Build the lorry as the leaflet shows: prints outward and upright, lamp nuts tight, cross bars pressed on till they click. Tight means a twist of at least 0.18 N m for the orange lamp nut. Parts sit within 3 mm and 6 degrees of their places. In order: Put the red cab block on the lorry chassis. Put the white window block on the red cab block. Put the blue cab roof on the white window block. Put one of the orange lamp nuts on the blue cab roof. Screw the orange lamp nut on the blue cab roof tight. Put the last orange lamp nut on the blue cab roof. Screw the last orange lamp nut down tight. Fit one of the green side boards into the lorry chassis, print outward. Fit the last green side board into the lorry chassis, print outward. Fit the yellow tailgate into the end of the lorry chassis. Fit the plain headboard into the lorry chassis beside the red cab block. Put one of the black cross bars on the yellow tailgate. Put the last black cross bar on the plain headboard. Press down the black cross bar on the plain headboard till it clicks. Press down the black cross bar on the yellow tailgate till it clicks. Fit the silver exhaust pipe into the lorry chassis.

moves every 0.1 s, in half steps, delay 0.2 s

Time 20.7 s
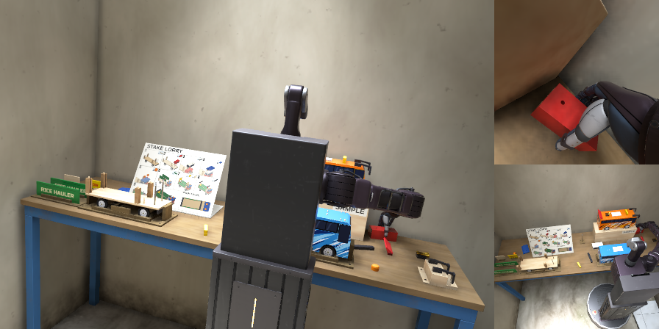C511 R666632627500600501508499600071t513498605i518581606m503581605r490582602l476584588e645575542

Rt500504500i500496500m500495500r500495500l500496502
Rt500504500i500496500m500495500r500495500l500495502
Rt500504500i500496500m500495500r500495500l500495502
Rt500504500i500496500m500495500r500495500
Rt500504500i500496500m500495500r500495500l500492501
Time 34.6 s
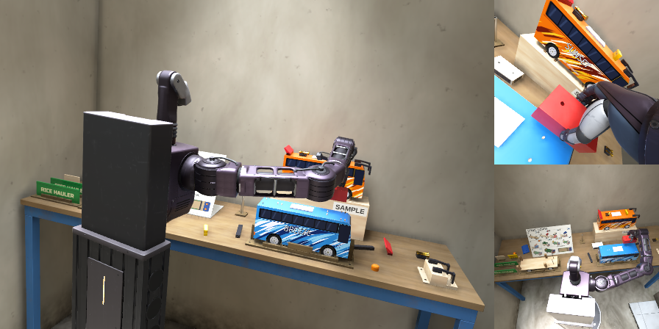C511 R581579579500600500529500596050t513507605i518570606m503570605r489570602l477571592e547556500

B479571478
B479568479
B480566480
B481563480
B482560481
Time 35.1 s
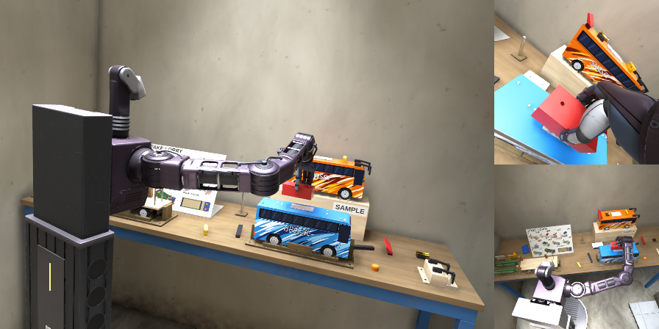C511 R549579575500600500536500593050t513507605i518570606m503570605r489570602l477571592e509556499

B483555483
B484550485
B486545486
B488541487
Ri499482497m501490498 B489535489
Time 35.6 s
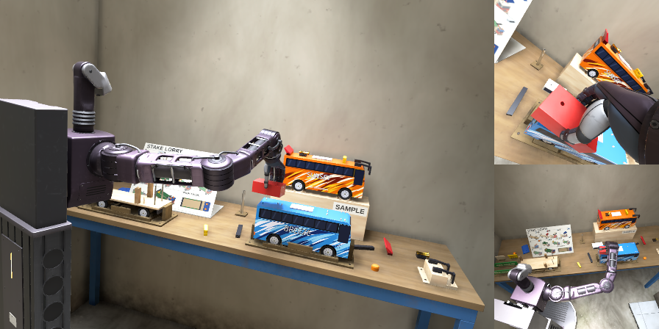C511 R525580573500600500542500591050t513507605i518570606m503570605r489570602l477571592e479556500

B490530491
B492524493
B495518494
B497511496
B498505498
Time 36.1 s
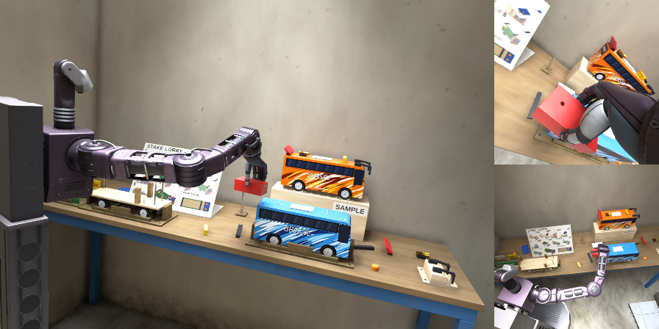C511 R511579573500600500545500589050t513507605i517569605m504570605r489570602l477571592e464556502

hold
hold
hold
hold
hold
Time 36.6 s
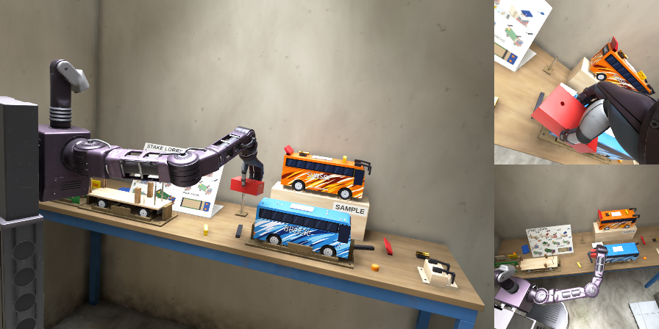C511 R511580573500600500545500589050t513507605i517569605m504570605r489570602l477571592e463556502

hold
hold
R487498508500504500500
R471496519500510500500
R447494537500520500500
R425494549500528500500
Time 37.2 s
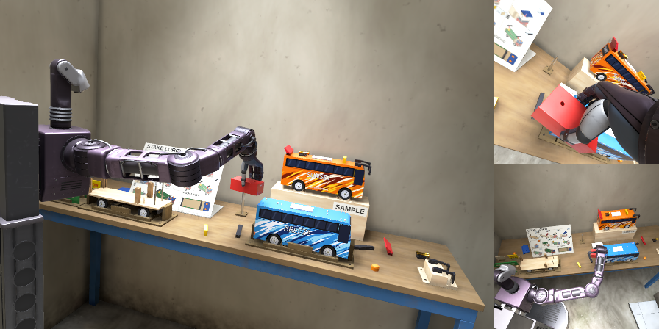C511 R508580575500600500548500588050t513507605i517569605m504570605r489570602l477571592e463556502

R405496557500534500500
R393498561500536500500e503478524
R388498558502536501500e502460533
R384500553502536501500e500444543
R383502547501536503500e495430554
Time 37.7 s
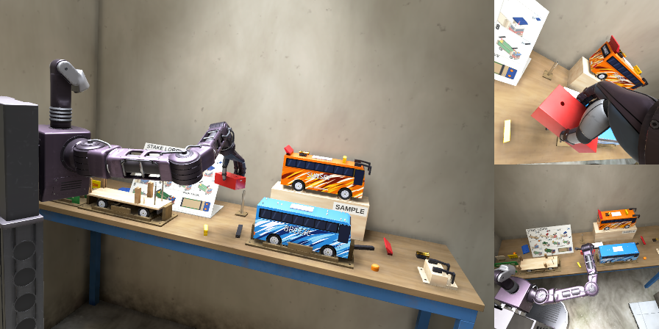C511 R488579588501600500568500573050t513507605i517569605m504570605r489570602l477571592e463552506

R381504546501536503500e485406567
R379504542499536502500e469388583
R378504539500538500500e451380597
R379504538500542500500e432382611
R380504536502546501500e412392619
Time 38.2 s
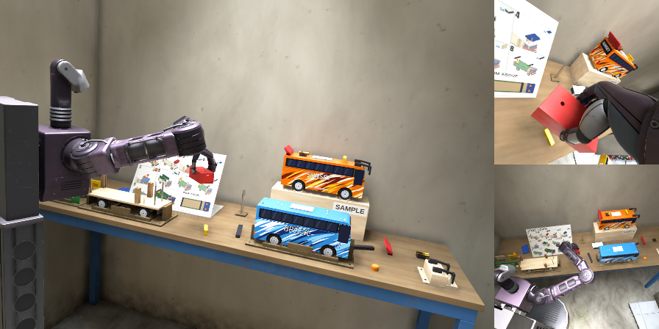C511 R456580601500600501589500547050t513507605i517569605m504570605r489570602l477571592e458528525

R385504537502552501500e390402624
R389504537500556500500e371420619
R405504535500560500500e370442606
R420506531502558501500e381464587
R444514523502548501500e407484568
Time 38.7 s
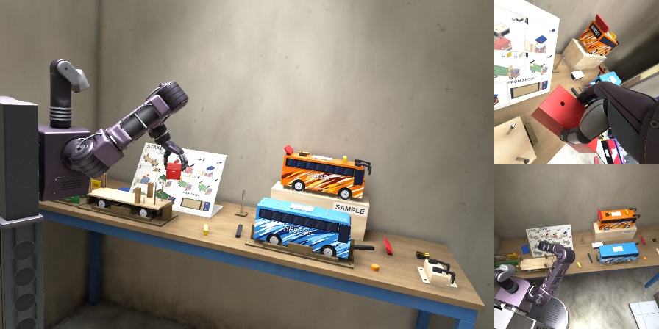C511 R429582610501600501600499502050t513507605i517569605m504570605r489570602l477571592e430506555

R464524515500536500500e433498551
R483526508500520500500e464506533
R493522503
R498512499
hold
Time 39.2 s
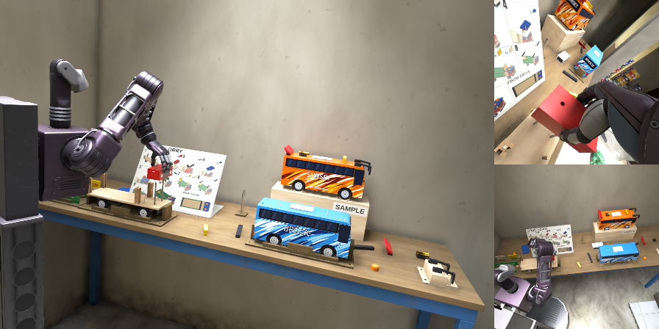C511 R421587614501600501597500475050t513507605i517569605m504570605r489570602l477571592e415505567

hold
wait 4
R500500500
hold
hold
hold
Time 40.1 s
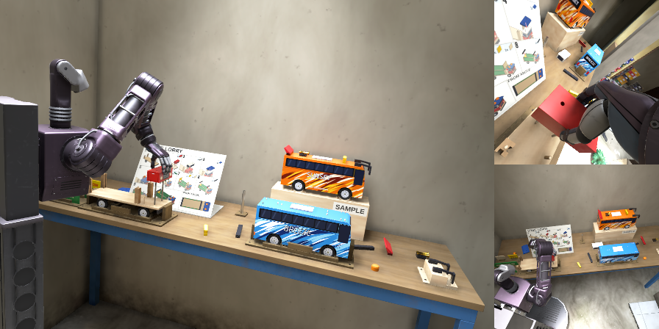C511 R421588614501600501597500476050t513507605i517569605m504570605r489570602l477571592e416505567

R497504501
R498508503501502498500
R498508503
R499506502
R498504499
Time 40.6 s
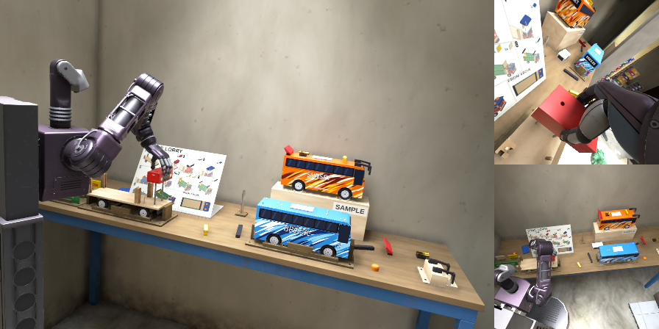C511 R421590614501600502597499475050t513507605i517569605m504570605r489570602l477571592e416506568

R499504497
R498504499
R498506499
R497506501498500499500
R498506499e511510505
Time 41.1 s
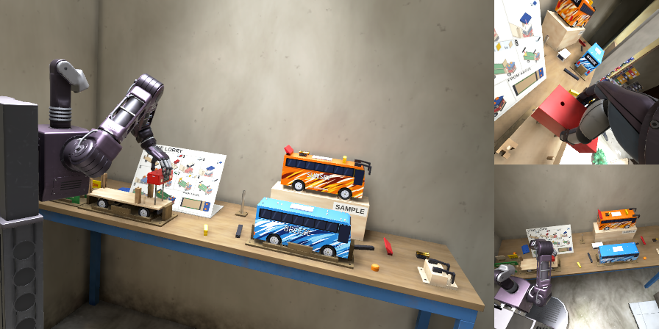C511 R421591614501600502597499475050t513507605i517569605m504570605r489570602l477571592e416506569

R498504499
hold
hold
hold
R497510501
R497524501
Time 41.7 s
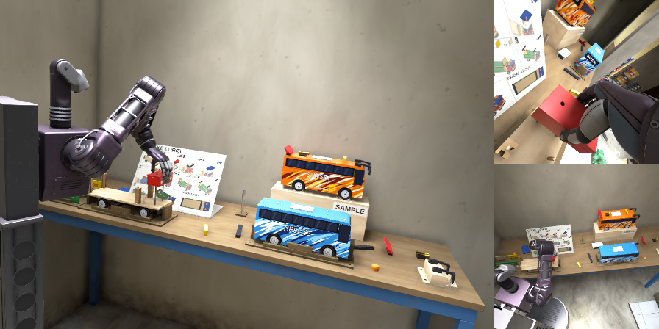C511 R421592614502600501597499475050t513507605i517569605m504570605r489570602l477571592e417508570

R497542501e514528519
R498556499e524542525
R498564499502500501500e529550529
R498566499e525550528
R497556501e522546524
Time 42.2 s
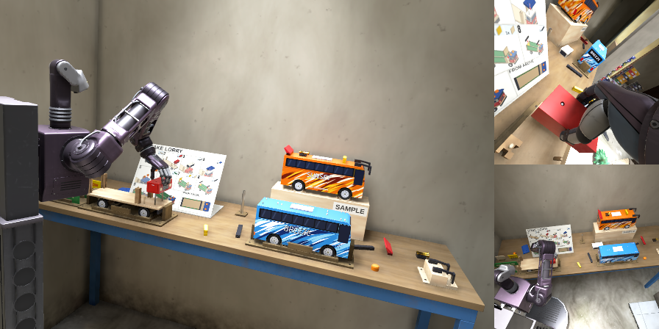C511 R421603614501600501597499475050t513507605i517569605m504570605r489570602l477571592e421515575

R498544499
R498528499
R498520499
R497508501
hold
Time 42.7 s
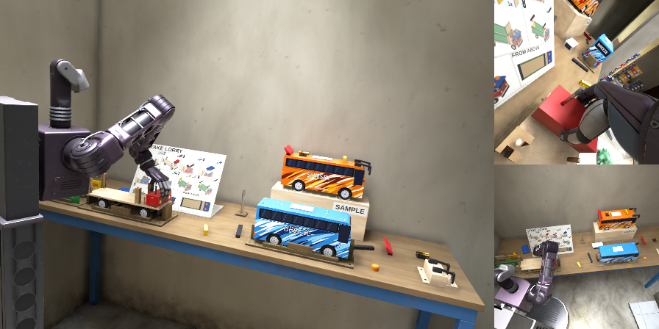C511 R421614614501600502597500475050t513507604i517569605m504570605r489570602l477571592e424524579

hold
R498500499
Rt500516499i500491499m500495499r500498500
Rt500500501i500499500m500499500r500499500
Rt500498500i500502500m500502500r500502500l500502500
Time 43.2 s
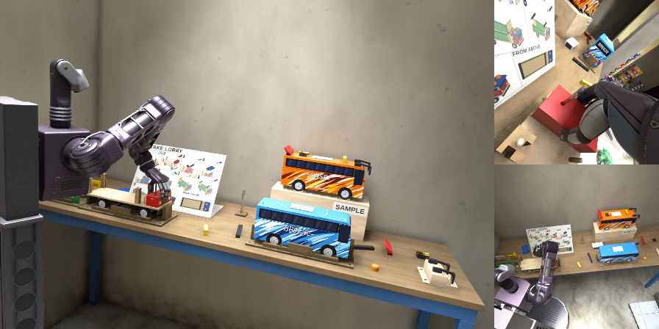C511 R421614614501600502597500475051t513507605i517570605m504570605r489570602l477571592e424524579

Rt500497500i500504500m500504500r500505500l500504500
Rt500492499i500511500m500511500r500511500l500509498
Rt500491499i500512500m500511500l500508497
Rt500494500i500507500m500507500
Rt500499500i500501500l500503499
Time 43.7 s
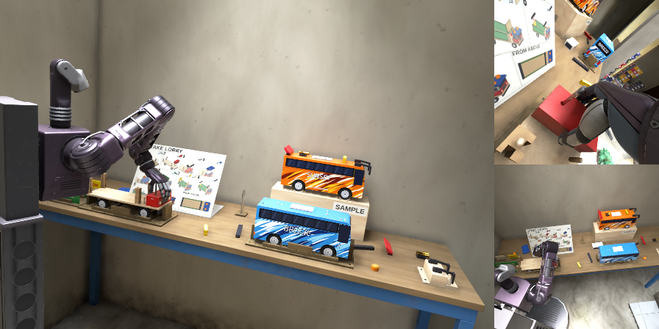C511 R421615614501600502597500475072t513497604i517582606m504581606r489580602l477579590e424524579

R497492501
R497478501
R498454499t500501500e492466480
R498428499e480444468
R498414499e478438461
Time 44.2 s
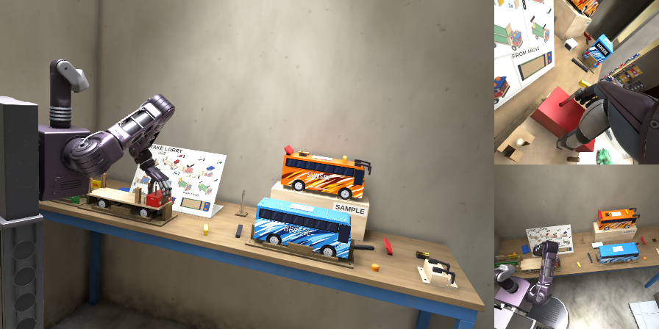C511 R421610614501600502597499475071t513497604i517581606m504581606r489581602l477581589e423521578

R497416501e473440461
R498434499e475452469
R498456499e483470479
R499476502e493486488
hold
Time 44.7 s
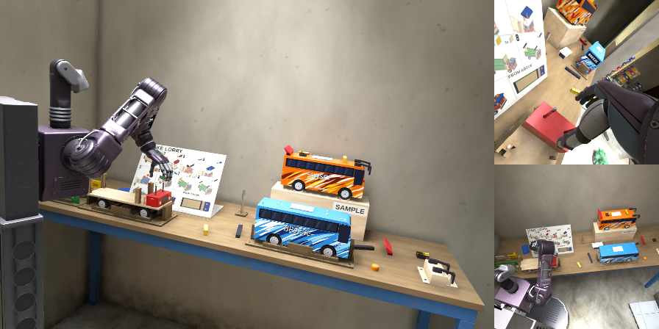C511 R421592614501600502597500475071t513498604i517581606m504581606r489581602l477581589e418508569

hold
R498500499
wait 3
R506496499500492500500t500494500i500506500m500505500r500506500l500505498
R517492497497480501500
R539486492497464501500
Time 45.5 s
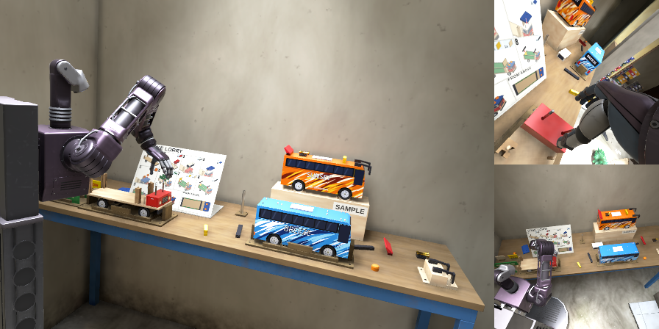C511 R421591614501600502597500475071t513498604i517581606m504581606r489581602l477581589e418507568

R560486489497450501500
R584492486497442501500
R601502485497440498500
R611514484497442498500e610548412
R611522484497448498500e622576410
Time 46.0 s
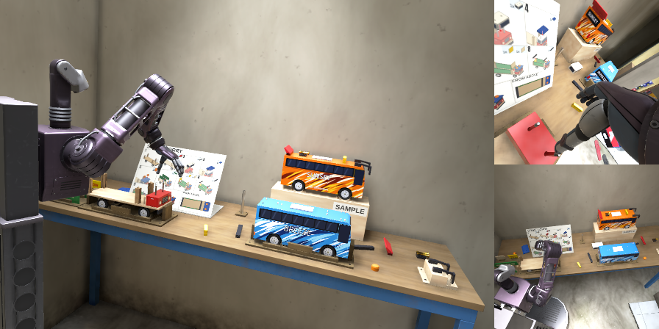C511 R436589612500600499599500513081t513492604i518587605m504586606r489587602l477585588e433507554

R598526486498460499500e603586420
R579524490499472497500e573576436
R551516495499482497500e545556458
R531508497498490499500e525532473
R513504499500496500500e512516486
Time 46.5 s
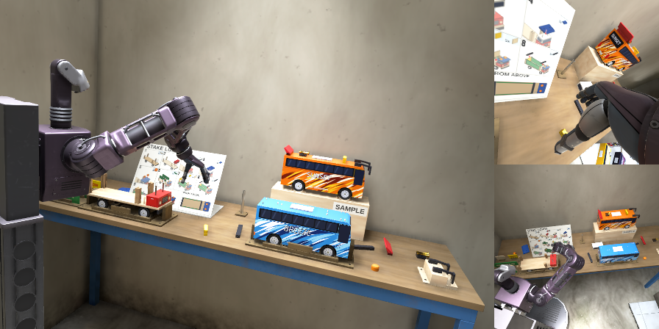C511 R461595608502600497587499549081t513492604i517587605m504586606r489587602l477585588e454524536

hold
hold
hold
hold
hold
hold
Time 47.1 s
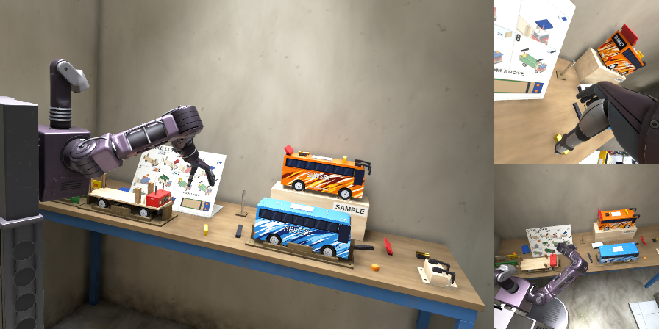C511 R463595607502600497586499551081t513492604i517587605m504586606r489587602l477585588e456527534

hold
B501496504
B506485517
B512470533
R504502501 B517458546
B519453552
B518456549
B514467537
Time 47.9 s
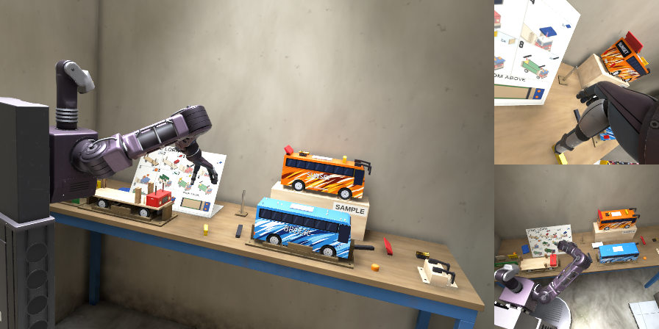C511 R470595616503600498580499561081t513492604i517587605m504586606r489587602l477585588e471526543

B507482520
hold
hold
hold
hold
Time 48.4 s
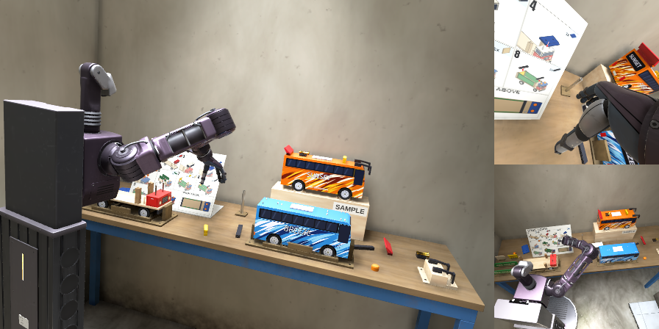C511 R472595623503600498575499566081t513492604i517587605m504586606r489587602l477585588e479526550

hold
hold
hold
R508504498498496496500e509514497
R526512498495490489500e517526492
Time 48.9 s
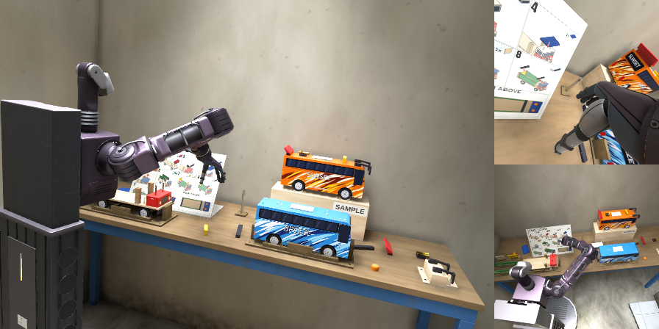C511 R473595622503600498575499566081t513492604i517587605m504586606r489587602l477585588e479526549

R553524496490482482500e526542486
R577532496488474475500e529554481
R596540496487470472500e536568467
R606544496490468472500e538584460
R612544497493470474500e531576460
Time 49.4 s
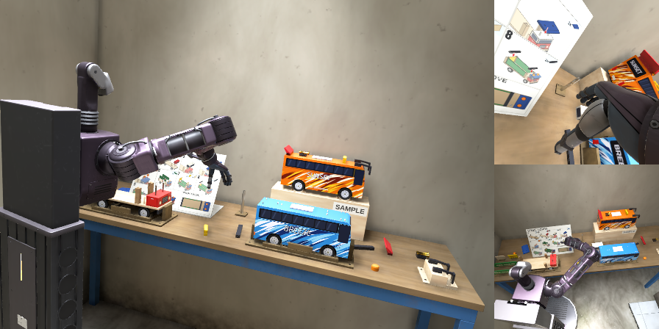C511 R488602621520598491562494578081t513492604i517587605m504586606r489587602l477585588e485537545

R615542499495470478500e522564467
R613538503497470479500e515552474
R614536505497470479500e509538487
R610536508499472480500
R603536511500474481500
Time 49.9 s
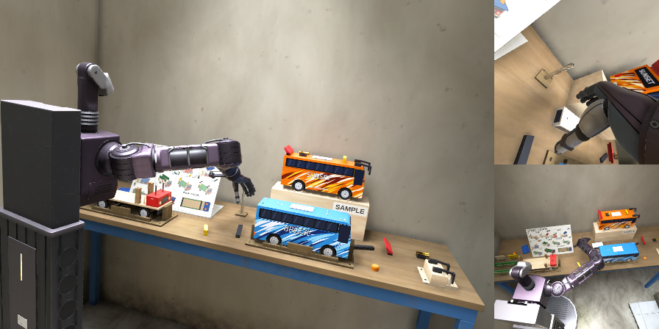C511 R515611621538592493541490591081t513492604i517587605m504586606r489587602l477585588e490552538

R583538509502480487500e500540514
R557538509502486489500
R528532504
R508524503
R497512501
